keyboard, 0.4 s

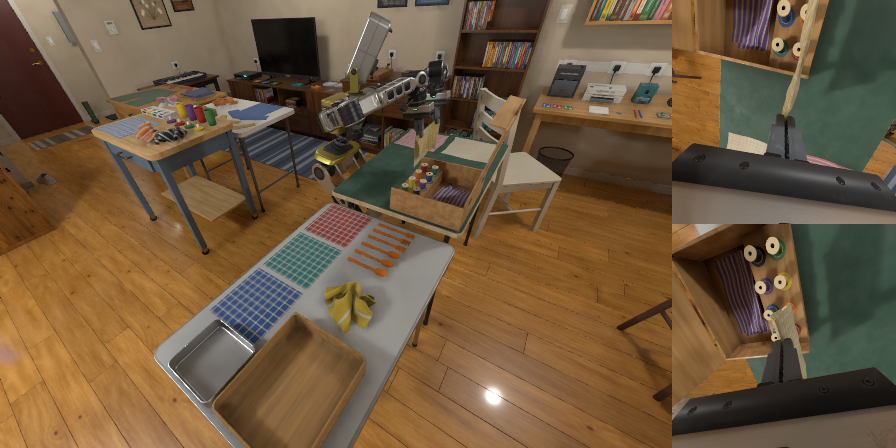R 316 472 1126, 16 98 -11, -79 19 58, 2. L 417 473 1265, 11 98 -16, -79 18 58, 2. Base. Camera 728, -4 63 77, 100 7 0

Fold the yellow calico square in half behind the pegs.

R> d3 s59 k1 l3 L> d1 s59 k3 l2
